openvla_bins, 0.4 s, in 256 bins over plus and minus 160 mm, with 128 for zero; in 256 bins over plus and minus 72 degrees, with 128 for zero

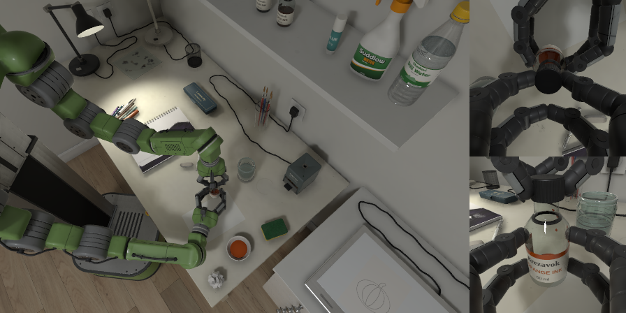R -78 137 1072, 25 -76 60, 97 22 -13, 34, tips 18 -25 145, 18 25 146, -18 25 146, -18 -25 146. L -77 85 1024, 1 50 87, -100 8 -3, 19, tips 18 18 145, 18 -17 145, -18 -5 141, -18 5 141. Camera 1081, -1 -50 -87

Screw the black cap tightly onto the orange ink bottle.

128 128 128 128 128 128 40 128 128 128 128 128 128 128 128 128 128 128 128 127 125 124 128 128 128 8 128 128 128 128 128 128 128 128 128 128 128 128
